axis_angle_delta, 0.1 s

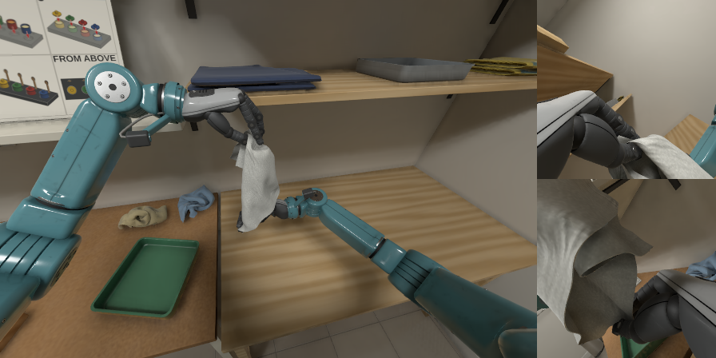R 448 -12 246, -62 78 -9, 79 62 -1, 0, tips 16 41 125, 22 49 125, 8 48 125. L 475 -62 477, 0 -62 -79, 0 79 -62, 0, tips 15 -37 125, 22 -50 126, 5 -50 126. Base. Head -12 38. Camera 146 -18 633, 77 -16 -62, -21 -98 0

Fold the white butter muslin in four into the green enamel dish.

right position: 0.1 -1.1 0.5; rotation: -0.66 -0.37 -0.65 3.6; gripper: 0.1; thumb: 0.3 3.1 -1.5; index: -0.4 -2.1 -1.1; middle: -0.2 -1.0 -0.5
left position: -0.1 0.5 -0.4; rotation: 0.00 0.01 1.00 0.8; thumb: 0.4 -3.3 -1.6; index: -0.5 2.3 -1.2; middle: 0.0 1.2 -0.7
base: 0.0 0.0 0.0
head: -0.1 0.0
